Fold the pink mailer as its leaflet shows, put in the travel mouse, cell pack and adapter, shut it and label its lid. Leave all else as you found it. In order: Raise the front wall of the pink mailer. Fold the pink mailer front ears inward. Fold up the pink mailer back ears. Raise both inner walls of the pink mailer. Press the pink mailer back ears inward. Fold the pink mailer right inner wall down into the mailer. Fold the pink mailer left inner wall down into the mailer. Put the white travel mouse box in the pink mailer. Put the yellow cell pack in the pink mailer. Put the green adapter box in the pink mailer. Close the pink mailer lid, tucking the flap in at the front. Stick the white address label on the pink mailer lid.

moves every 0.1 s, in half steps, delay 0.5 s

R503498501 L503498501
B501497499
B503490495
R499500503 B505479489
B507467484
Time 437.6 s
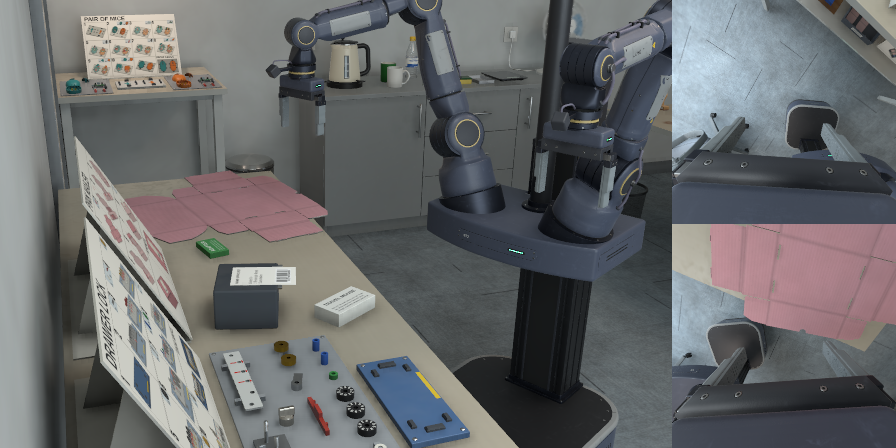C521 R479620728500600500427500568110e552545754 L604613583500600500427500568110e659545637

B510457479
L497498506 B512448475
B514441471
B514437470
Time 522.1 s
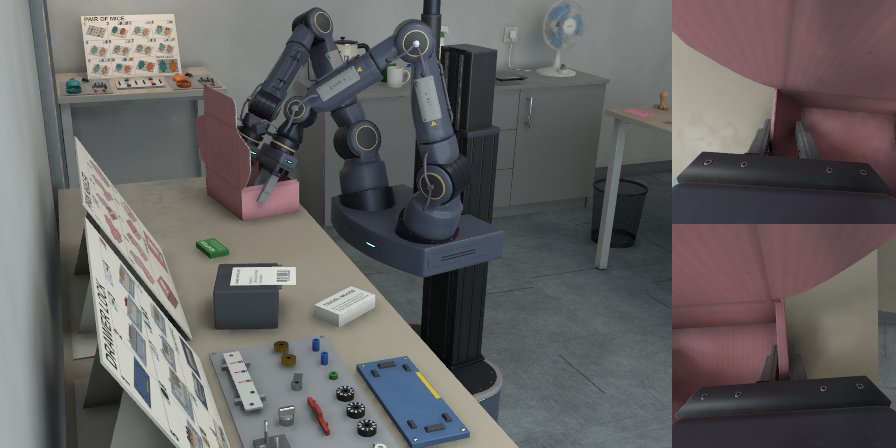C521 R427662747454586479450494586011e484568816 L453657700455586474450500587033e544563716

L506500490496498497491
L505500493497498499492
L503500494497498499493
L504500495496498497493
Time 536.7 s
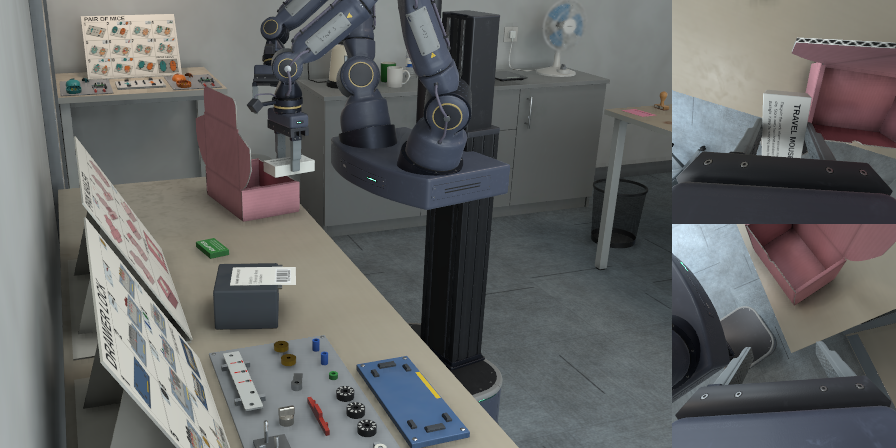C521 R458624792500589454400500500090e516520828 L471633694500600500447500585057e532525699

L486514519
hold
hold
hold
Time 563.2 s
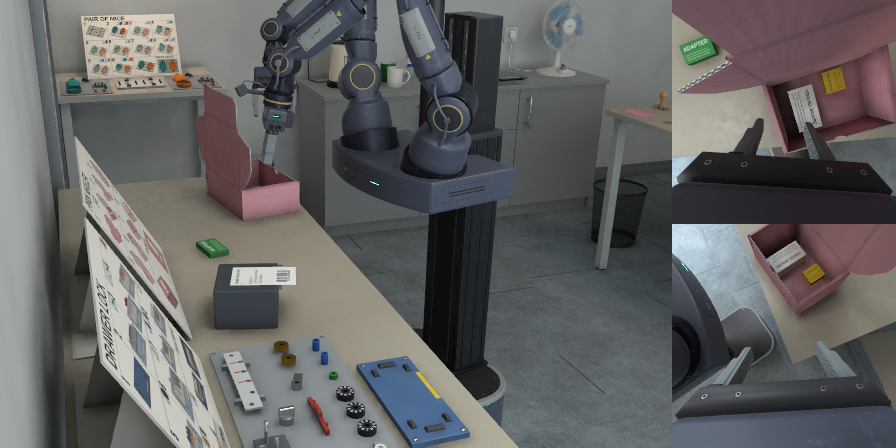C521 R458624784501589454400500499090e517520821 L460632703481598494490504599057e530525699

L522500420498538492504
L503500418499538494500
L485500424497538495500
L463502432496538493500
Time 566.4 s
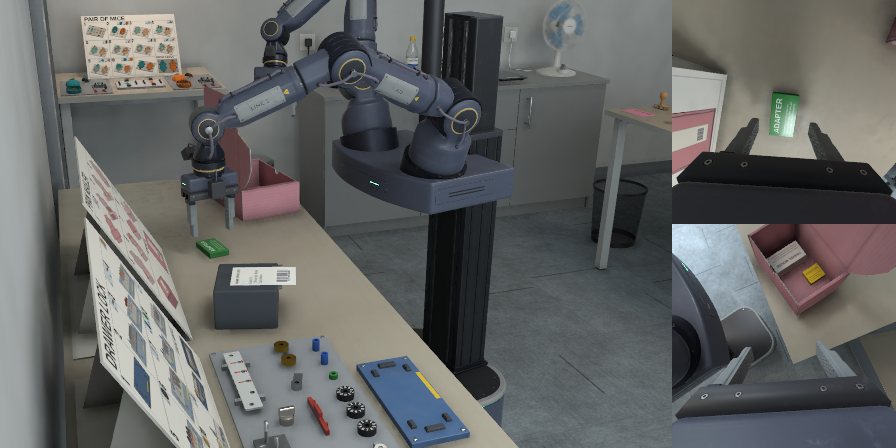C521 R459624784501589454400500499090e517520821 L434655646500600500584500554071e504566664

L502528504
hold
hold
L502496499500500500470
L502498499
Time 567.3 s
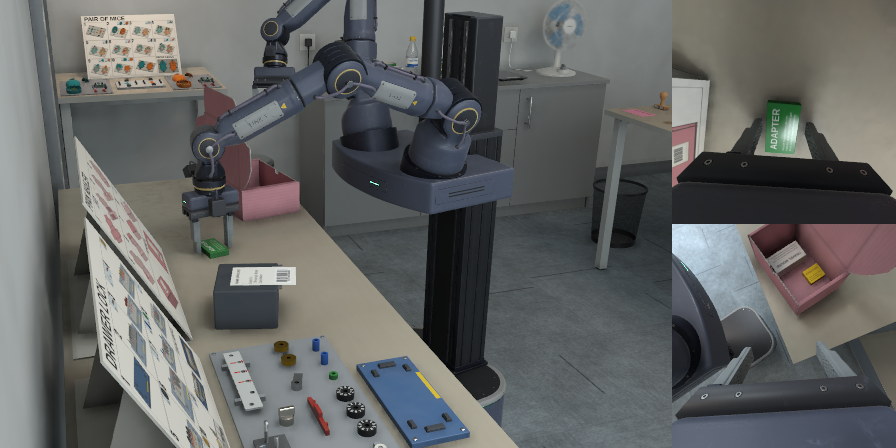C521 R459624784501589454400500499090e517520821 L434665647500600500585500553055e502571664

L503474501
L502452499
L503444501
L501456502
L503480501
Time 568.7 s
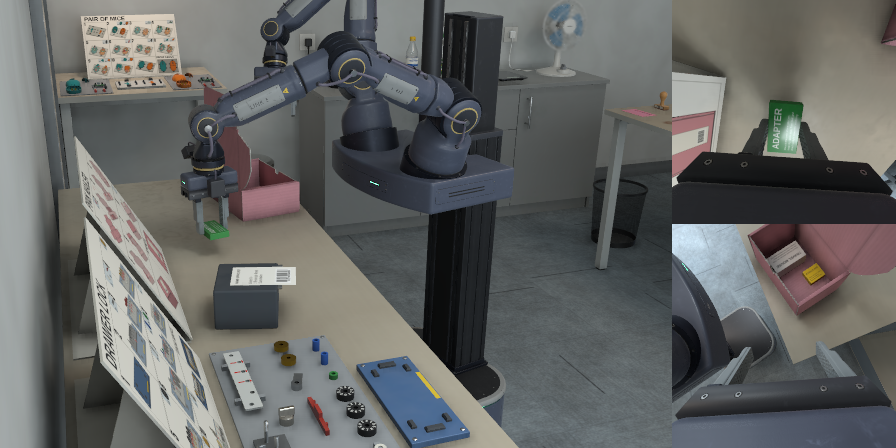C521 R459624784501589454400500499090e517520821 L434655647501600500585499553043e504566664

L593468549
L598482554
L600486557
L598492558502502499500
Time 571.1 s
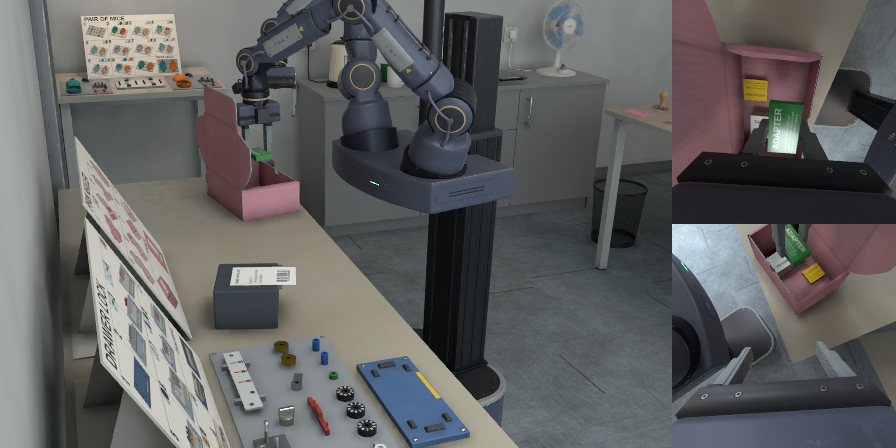C521 R458624784501589454400500499090e517520821 L450638733501600499586499550043e511538701

hold
hold
hold
L504500498
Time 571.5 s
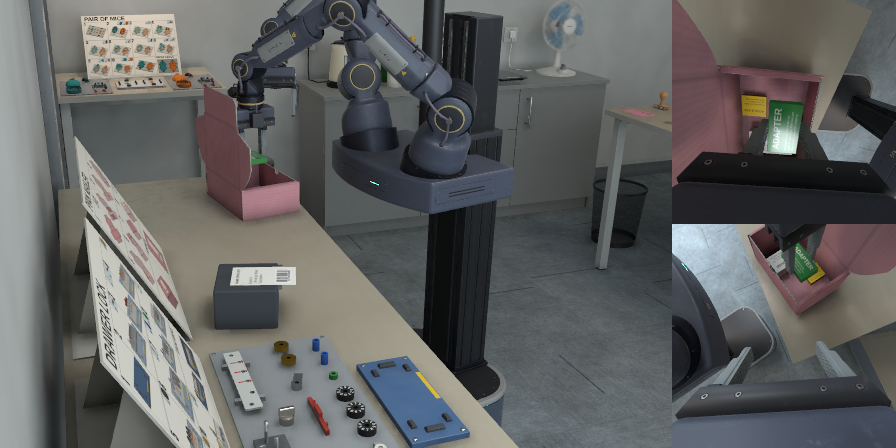C521 R459624784501589454400500499090e517520821 L447640738500600500587500550043e507542705

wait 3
L504524500
L508550502500502500500
L507566501
L504566500
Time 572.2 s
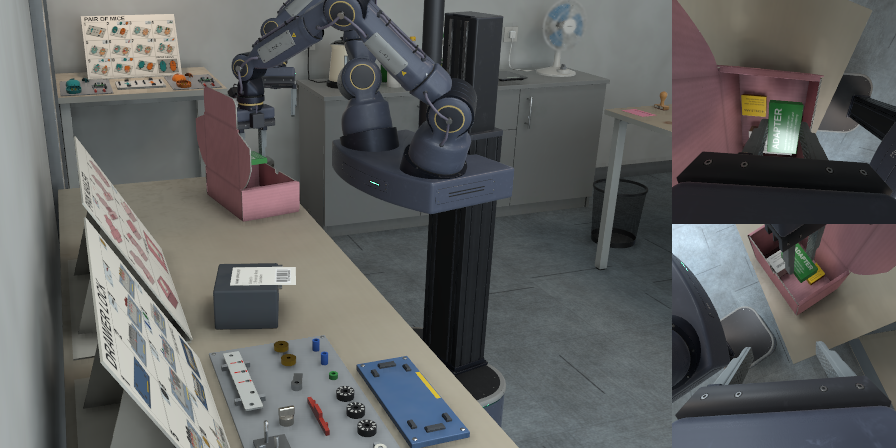C521 R458624784501589454400500499090e517520821 L448641738500600500587500550043e507542705

L504566500501500502500
L503564501
L502544499
L502524499
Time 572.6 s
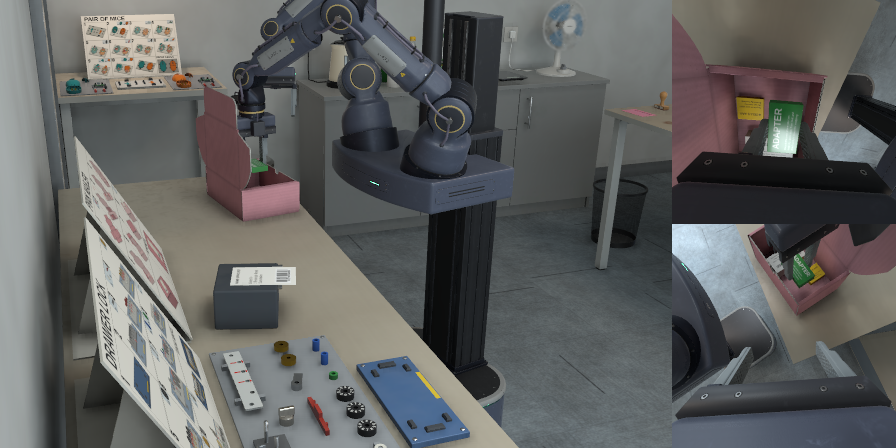C521 R458624784501589454400500499090e517520821 L448647738501600500587500549043e505544706

L502512499
L502512499500500500510
L502508499500500500507
hold
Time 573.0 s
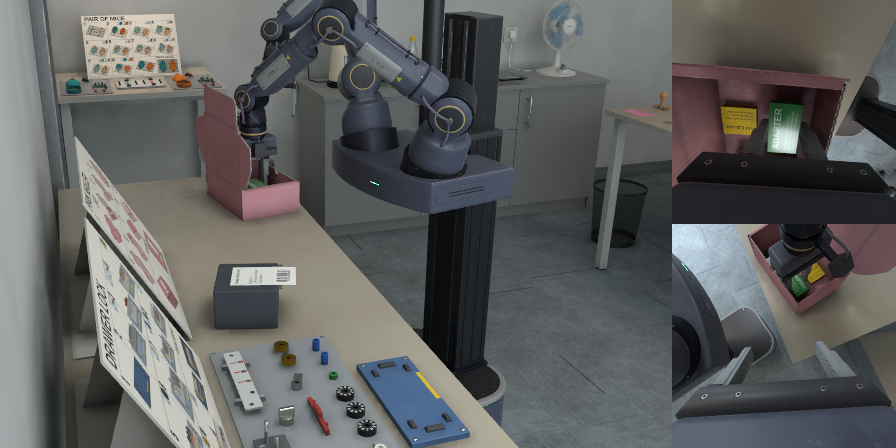C521 R458624784501589454400500499090e517520821 L448662738500600500587500549043e499552708

hold
hold
hold
hold
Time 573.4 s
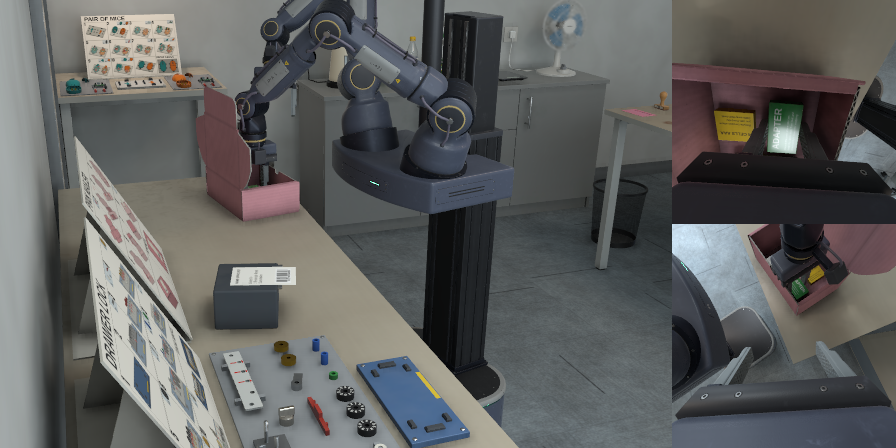C521 R459624784501589454400500499090e517520821 L448664738500600500587500549043e498553708

hold
L503478501
L503454501
L502422499
L504400498
L502398499
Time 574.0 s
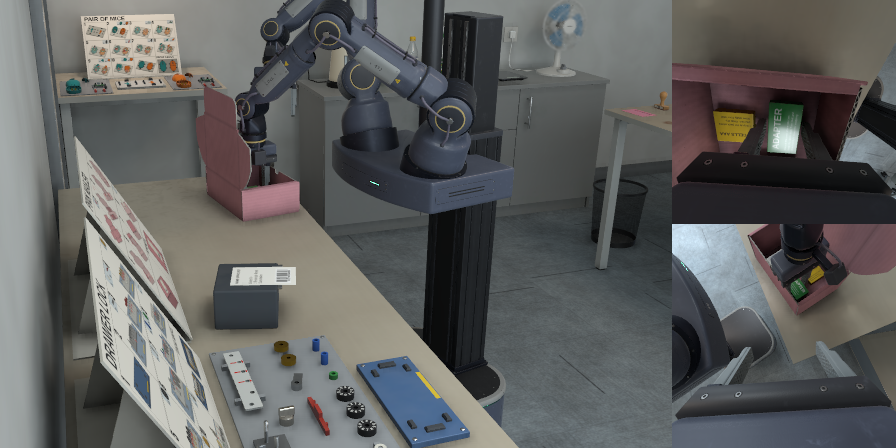C521 R458624784501589454400500499090e517520821 L448664738500600500587500549050e498553708

R499496498500498500495 L504408498
R482490487503494501500 L506420490503500501500
R463482475506488503490 L509424479504500503500
R453476469508486502500 L516434459505500502500
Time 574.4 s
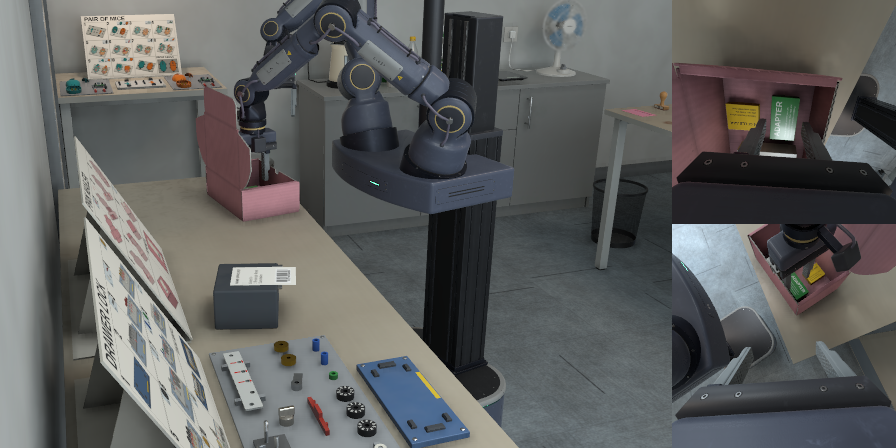C521 R458624784501589454400500499090e517520821 L448653738500600500587500549050e501549707

R450474468508484502495 L525444445506500503500
R450474468508484502500 L529454436506500503500
R450476468509484504495 L532458434506500503497
R450476468507484505500 L533462432505500502500
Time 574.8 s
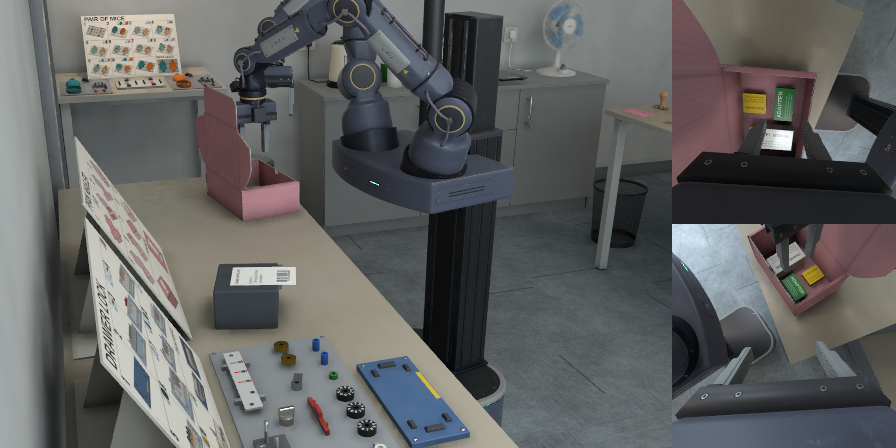C521 R456622783502589455400500496083e515520821 L449635737499600501587500549050e509540704

R452476467506484503495 L535464431505500504500
R452478467508484502500 L535466431505500504500
R450480468508486502495 L535466431506500503500
R452482467506486503500 L531468431505500502500
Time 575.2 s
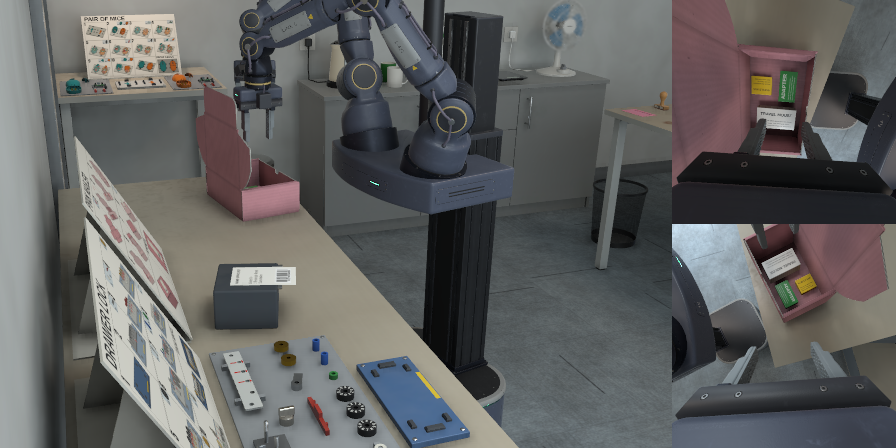C521 R444617776505592462401499484070e504520819 L454623724497600506587500549050e521532692

R451482465506484503495 L526468427504500503500
R452486462509484504500 L516470425504500503500
R450492463509484504495 L506476424506500503500
R451496461508484502500 L485484426506500503497
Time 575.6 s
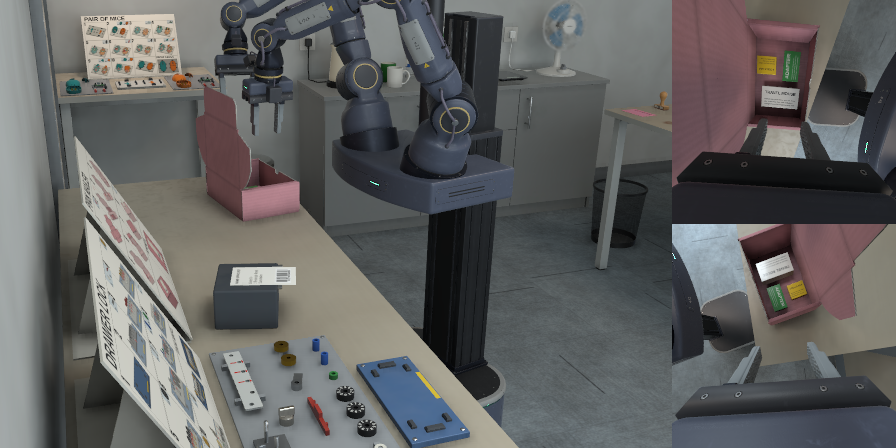C521 R434613769508594468404499473060e494522816 L460616710494599510587500549047e533527683

R453498460506486503495 L465494432506500503497
R456500461506486503500 L450502443504500503500
R460502465506486503500 L449504453504500503500
R473502476505490502500 L465504469
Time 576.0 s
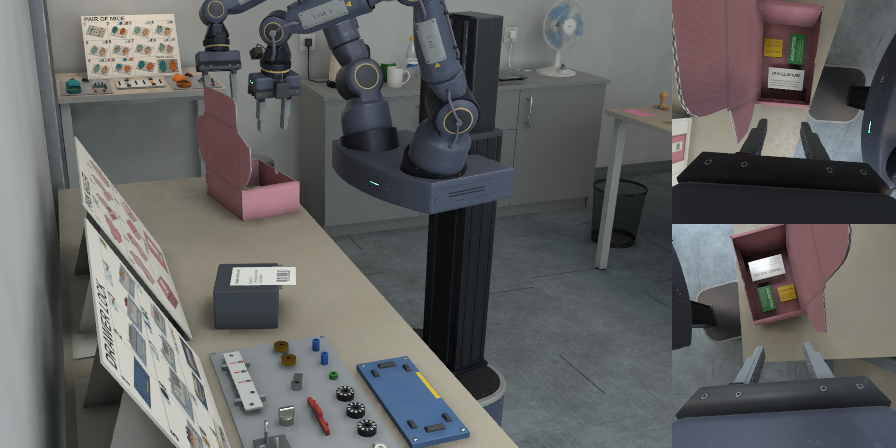C521 R424610763509596474407499463050e486524812 L464611697492599513587501549047e540526678

R489500488 L485502485
L499498498
hold
hold
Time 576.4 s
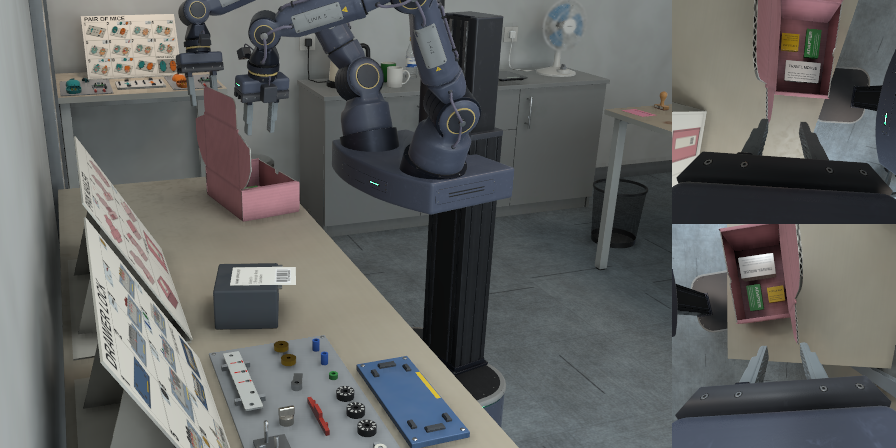C521 R414610755510597480411499453045e475528805 L456610684490598517587500549044e538529673

hold
hold
hold
hold
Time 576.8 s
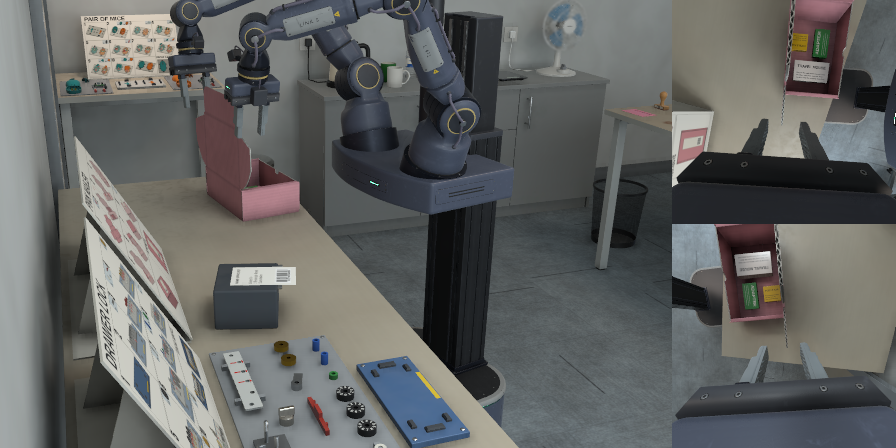C521 R412611753510598482413500451045e471530801 L452611681490598518587500549044e534532671

R504496498
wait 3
R504526495500500500492 L501526506501498502494
R508554489500498500485 L499554510501498502486
R508572486 L497572511
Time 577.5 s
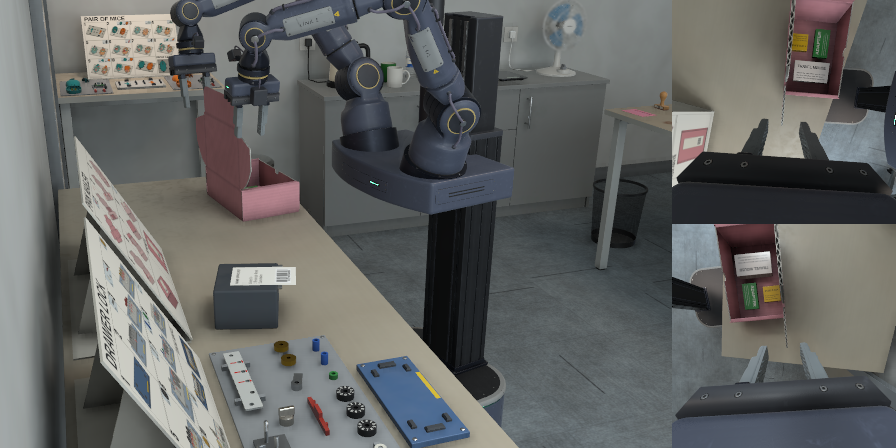C521 R412611752510598481413500451045e471530801 L452611681490598518587500549044e534532671

R507564485500498500460 L495566512500500500460
R507540492501500502470 L499540507500500500467
hold
hold
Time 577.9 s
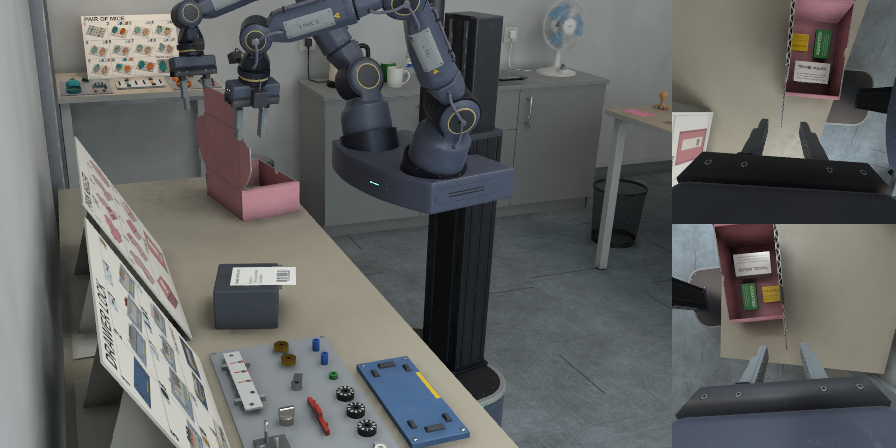C521 R412616751510598482413500451043e469531800 L452616682489598518587501550044e533533671

R503500501500502500500 L503498501500498500500
R505500502500512500500 L505498502500488500500
R512500505500524500500 L510498506500476500500
R519500506500540500500 L516498512500460500500
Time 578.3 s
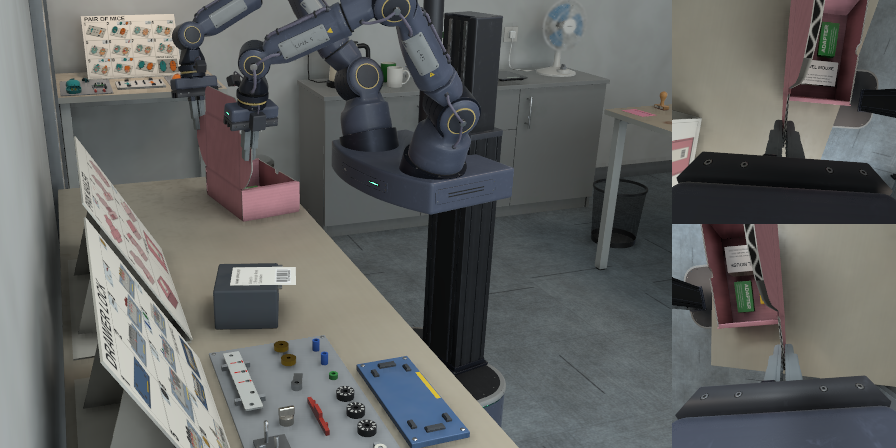C521 R413625749510598482413499450002e466532799 L451625683489598518587500550003e529535670

R524500507500552500500 L519498514500448500500e516474533
R528500505499562498500 L520498519500438500500
R530500504499568498500 L518498524502432499500
R531500499499568498500 L516500525501432497500
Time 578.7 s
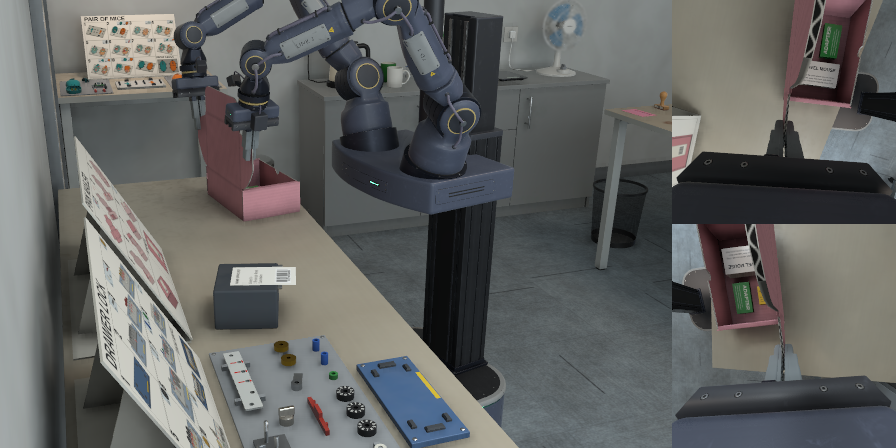C521 R414625750508598481410499457002e468531799 L452625684488598517582501557002e530534671

R530500497500568500500 L513500527501432497500
R530500493500568500500 L509500529501432497500
R528500489499568498500 L506498528502432499500
R526500486499566498500 L503498530502434499500
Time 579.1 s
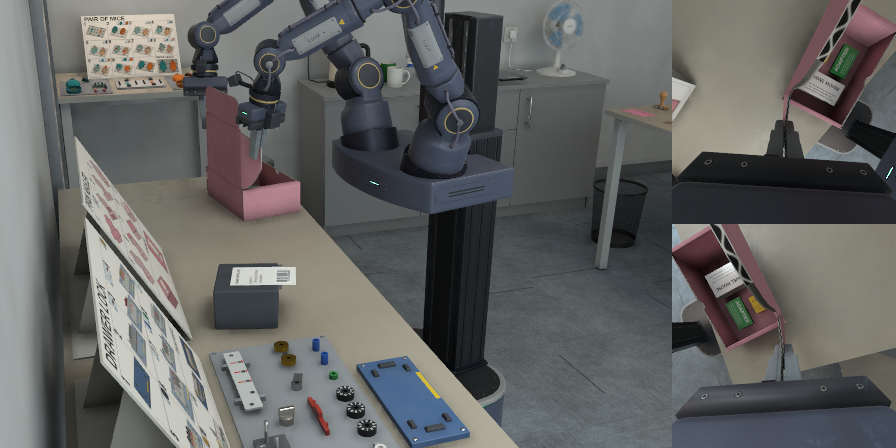C521 R418625751501598479400499491002e473528801 L455625687482598512557501582002e533529676

R524500485499562498500 L499498528502438499500
R521500484499556498500 L497500524502444499500
R517500486499550498500 L495500521502450499500
R514500488500538500500 L498500517502464499500
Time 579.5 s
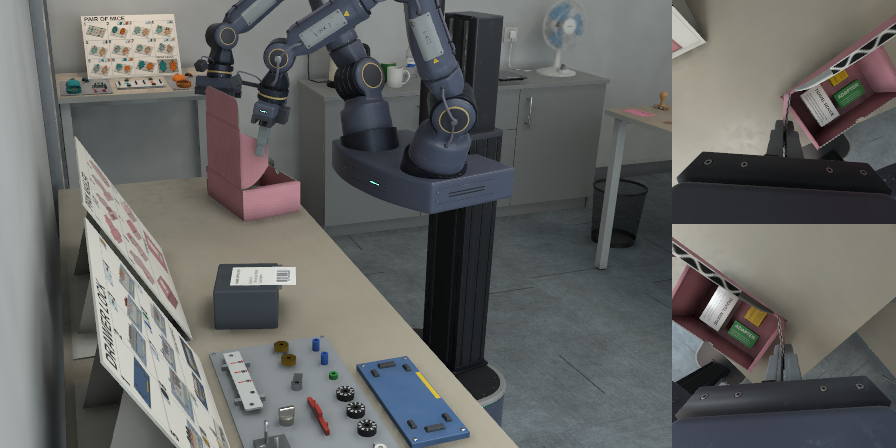C521 R424625750491598480408499539002e480524801 L457625692478598502512500599002e535525686

R508500493500518500500 L499498510502482499500
R501500502500490500500 L504498498501510497500
R492500511500464500500 L508498489501536497500
R486500517500442500500 L509498479500558500500
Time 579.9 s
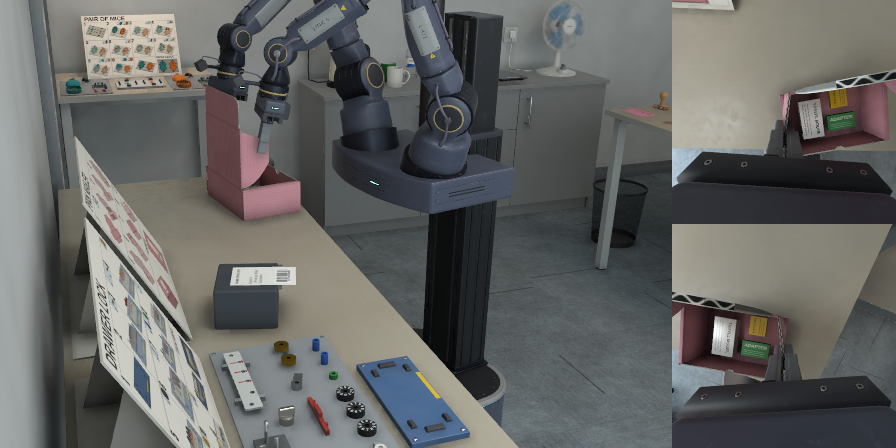C521 R428625746483598486436500577002e486521797 L456625698479597492465500594002e533524699

R480500518500432500538 L506500474500568500538
R476500515500428500500 L502498471499572498500
R475500513500428500500 L501498472499570498500
R481500511501446502500 L499500478500552500500
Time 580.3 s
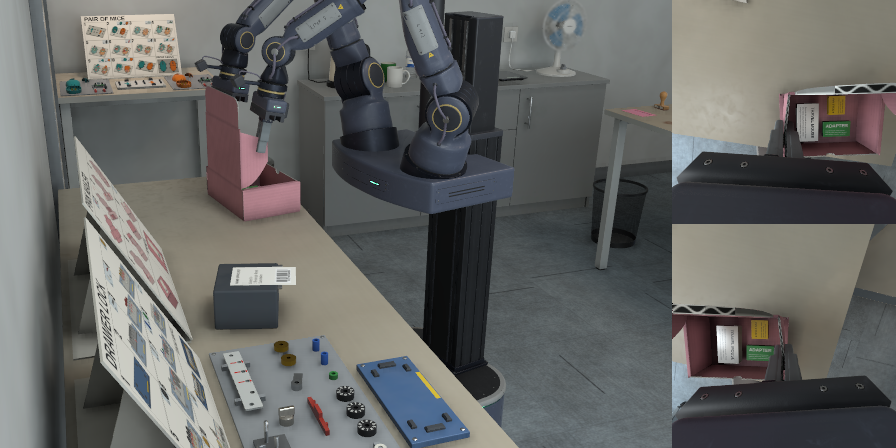C521 R428625746483598486437500578002e486521796 L456625698480598492464500593002e533524700

R489498506499468503500 L501500486501530502500
R498496505493484504500 L505498493502516508500
R501498513483490502500 L512498493504510516500
R502500529468490504500 L526500486512512530500
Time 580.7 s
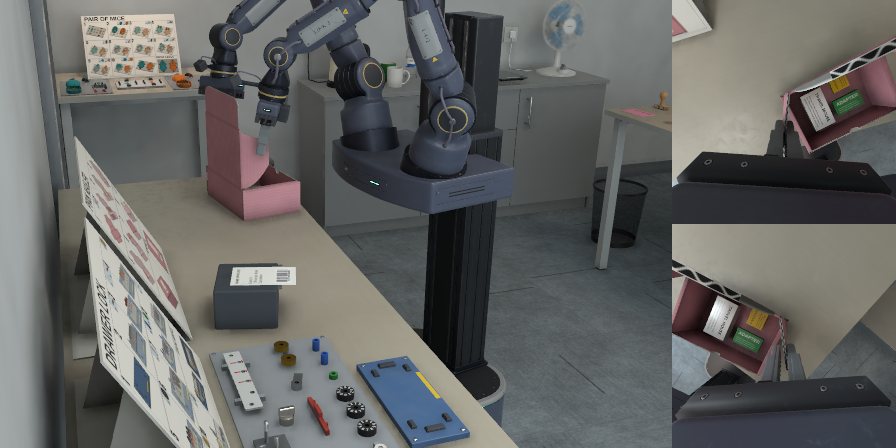C521 R424625750491598480409500541016e482523800 L457625693479598502511500599002e535525689

R499502544455484506510 L539502476519518542510
R490502544455474504500 L536504466519526542500e574510427
R479502532459464504500 L521504463517534536500e549526427
R470504521460460502500 L504506461518540533500e527540421
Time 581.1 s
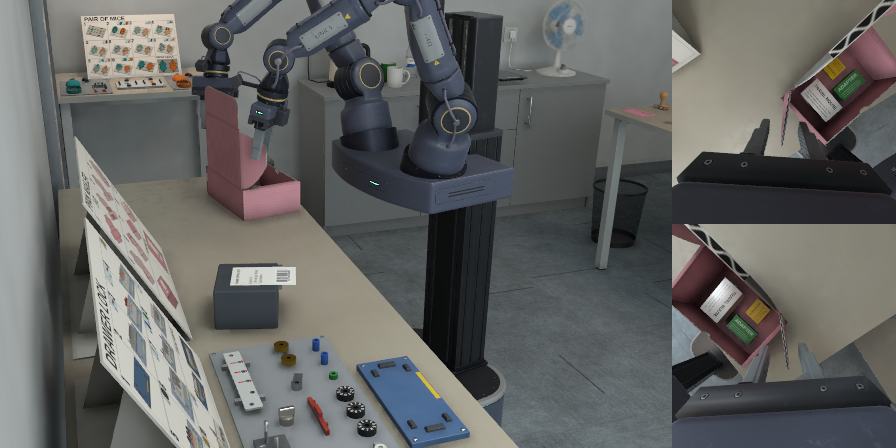C521 R422625752495596474402500519040e479525804 L457625690475596508533500595040e538526681

R466504509460458497500 L490506465524542530500
R468502495461458492500 L478502473527542529500
R468502483462458489500 L471502480530540529500
R473502476464460488500 L469500485530540529500
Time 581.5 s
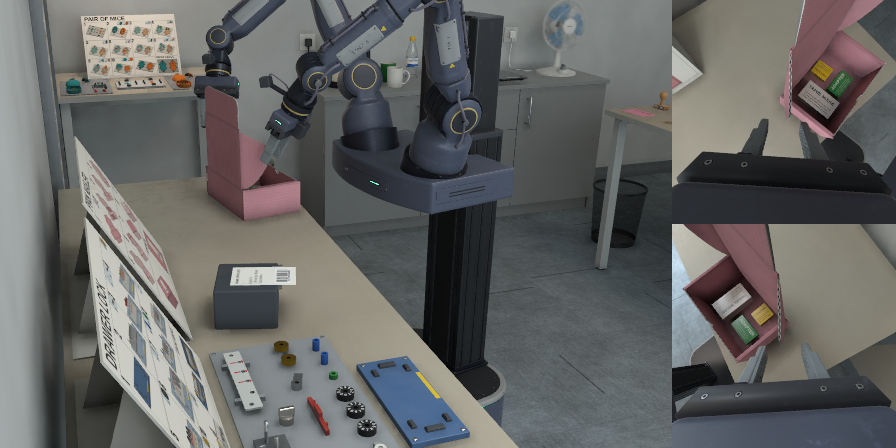C521 R420626759499584446400501502050e477528814 L463626684454585526548499588050e551527668

R482500471465462490500 L468500495529538528500
R491500471467466490500 L470500503525536525500
R498500480478478494500 L482500508516522516500
R501498490 L494498506506510506500
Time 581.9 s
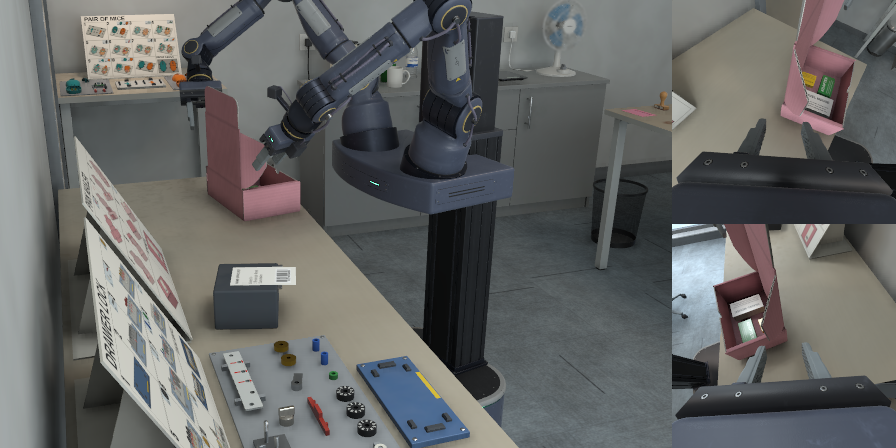C521 R413626760519569430403502476050e466537817 L460627678449569551569498572050e552537654

R503496496497498499500
L503498501500500500500
hold
hold
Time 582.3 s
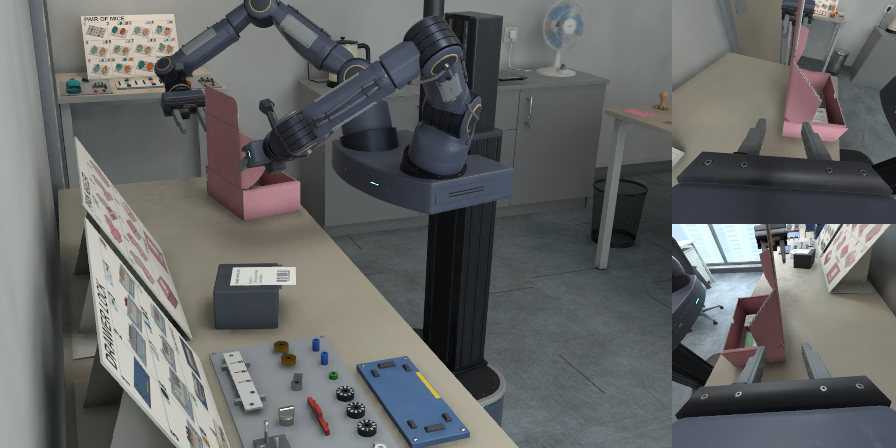C521 R409627754543548423413500451050e448557817 L453627677455548576586500551050e546557638

R506500494500498500506 L501500506500500500506
R511500487502498499500 L499500514502498499500
R520498478e501490486 L495498528
R528498476e507484487 L494498535
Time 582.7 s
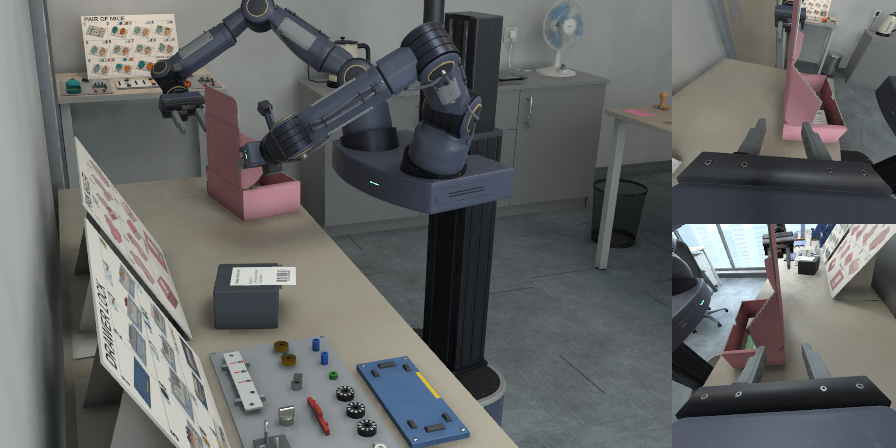C521 R409627754544547423413500450050e448557817 L453627678456547576587500550050e545558638

R536498478 L500498541
R540498481 L502498542
R538498482 L502498542
R534498479 L499498539
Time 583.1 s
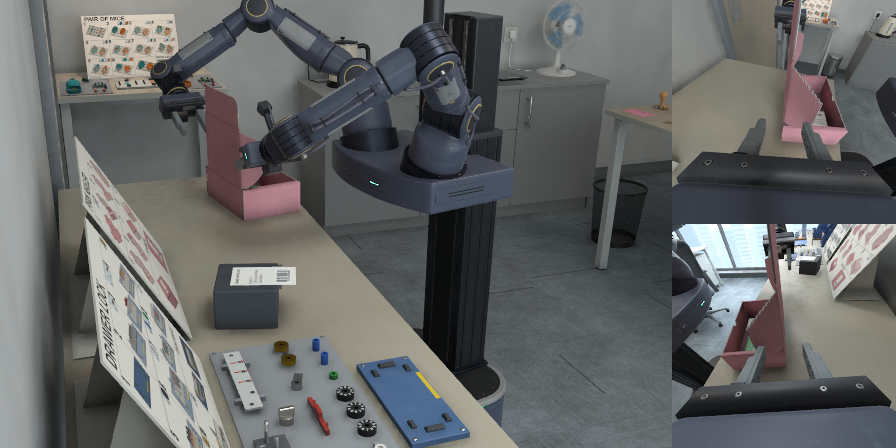C521 R410627752545547424414500449056e447557816 L452627680455547576586499551056e545558638

R529498475 L493498538
R528498468500500500494 L487498539500500500494
R531498460 L481498545
R534498454500500500460 L478498551500500500460
